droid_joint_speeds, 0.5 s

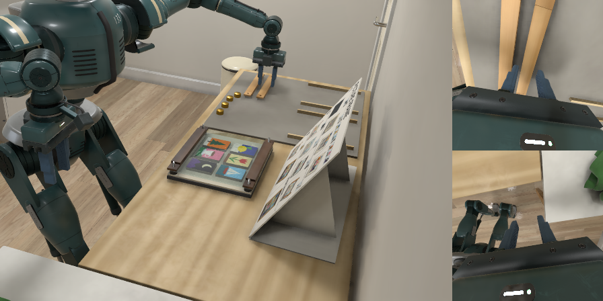R joints 87 82 -70 128 -79 102 -152, 326 -333 975, 1 2 -100, 31 -95 -2, 40. L joints 61 102 -79 82 98 -73 86, 278 655 840, 0 0 -100, 96 27 0, 37. Torso joints 330. Base. Camera 994 -841 1504, -43 75 -51, 84 53 7

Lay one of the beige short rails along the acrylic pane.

[0.00, 0.00, 0.00, 0.00, 0.00, 0.00, 0.00, 0.64, -0.03, -0.03, -0.06, -0.02, 0.02, 0.09, -0.02, 0.67, 0.000, 0.000, 0.000, 0.000]
